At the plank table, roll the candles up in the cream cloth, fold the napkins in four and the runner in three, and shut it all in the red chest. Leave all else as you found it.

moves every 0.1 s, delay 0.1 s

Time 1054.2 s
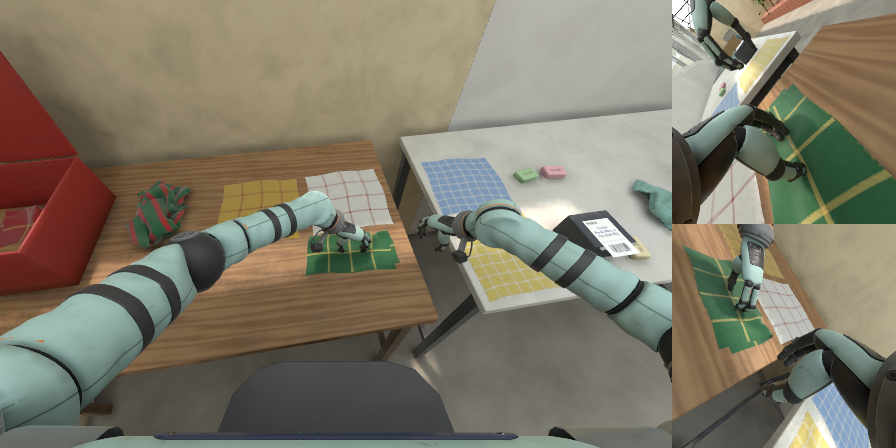C554 R561644344500600500447500585039t513513604i518565606m503566606e616589266 L513664351500600500400500492043t513489604i518433605m504433605e446590301 E500552

L502501499m499504500
L502502499t500495500i500505500m500504500
L502501499i500505500m500504500
L502501499i500505500m500504500
L502502499t500495500i500505500m500504500
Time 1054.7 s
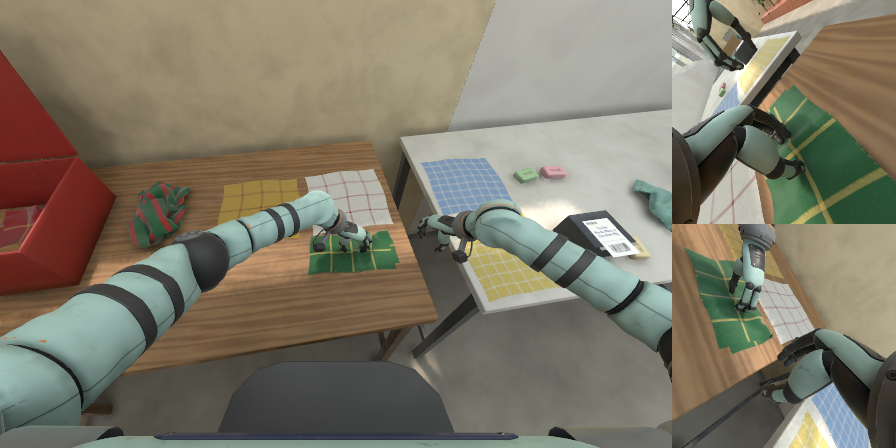C554 R561644344500600500447500585039t513513604i518565606m503566606e616589266 L514664351500600500400500492033t512486605i518440605m504440605e448590301 E500552

L502502499i500505500m500504500
L501501498t500495500i500505500m500504500
L502501498t501494500i500505500m500504500
L502502499t501494500i500505500m500504501
L502502499t501494500i500505500m500504501
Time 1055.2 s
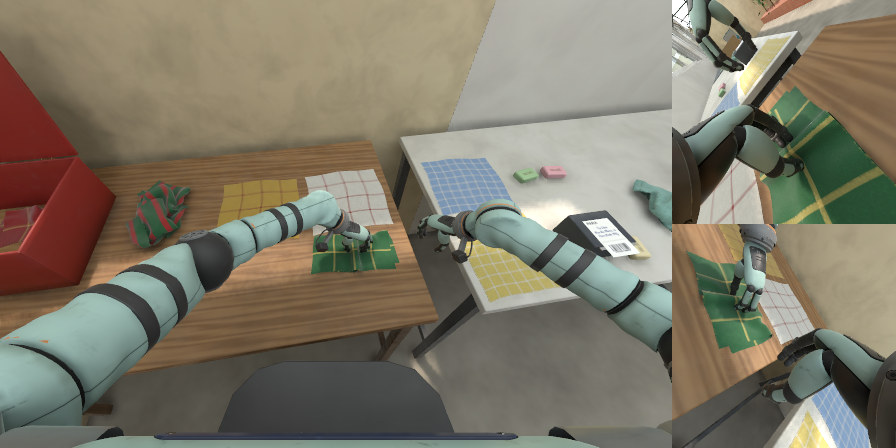C554 R561644344500600500447500585039t513513604i518565606m503566606e616589266 L516664351500600500400500492024t512483605i518447605m504446605e450590301 E500552

L502502499t501493500i500505500m500504500
L502502499t500493500i500505500m500505500
L501502498t500492500i500505500m500505500
L500501498t500492499i500505500m500505500
Li500506500m500505500
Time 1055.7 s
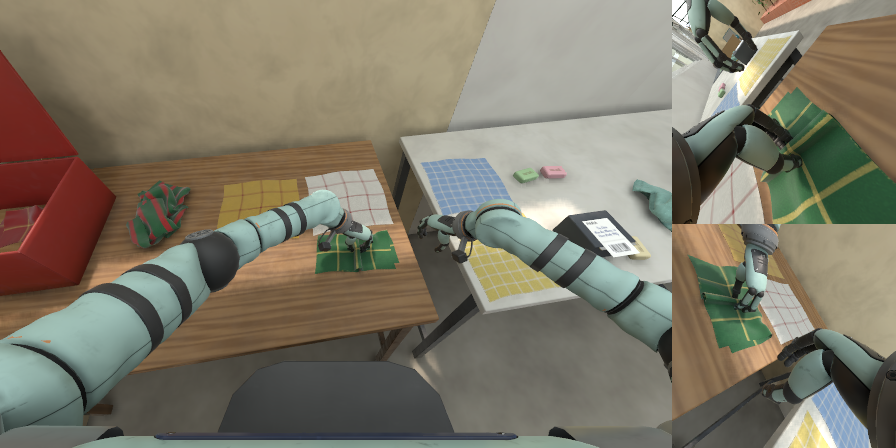C554 R561644344500600500447500585039t513513604i518565606m503566606e616589267 L517664351500600500400500492012t512477605i518453606m504453605e452590301 E500552

L499502498t501497499i500506499m500505500
Li500507499m500506500
Li500503499m500506499
Lm500506500
Lt501488497i499507497m500503498
